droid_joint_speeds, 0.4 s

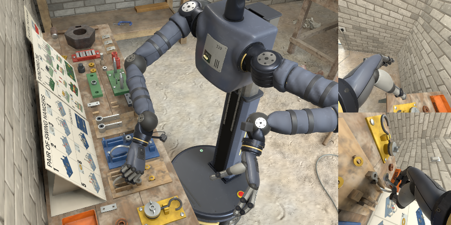R joints 66 -2 -86 71 22 -48 -1, 622 170 68, 67 -16 -72, 23 97 -1, 0, tips 18 35 106, 19 54 107, 6 43 71, -10 40 63, -21 40 57. L joints 70 105 -76 136 35 -69 156, 448 483 247, 78 -13 -61, -4 -99 15, 96, tips 15 12 123, 21 -106 124, 4 -106 125, -13 -107 122, -28 -104 102. Torso joints 739. Base. Camera 864 797 1025, -41 -60 -69, -84 54 3

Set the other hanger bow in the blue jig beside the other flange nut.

[0.09, 0.04, 0.06, 0.13, 0.10, -0.12, -0.04, 1.00, -0.001, 0.006, -0.002, 0.000, -0.003, -0.001, 0.000, 0.001, -0.011, 0.000, 0.000, -0.007, -0.001, 0.000, -0.006, 0.00, 0.00, 0.00, 0.00, 0.00, 0.00, 0.00, 0.00, 0.000, 0.000, 0.000, 0.000, 0.000, 0.000, 0.000, 0.000, 0.000, 0.000, 0.000, 0.000, 0.000, 0.000, 0.000, 0.000, 0.000, 0.000, 0.000]
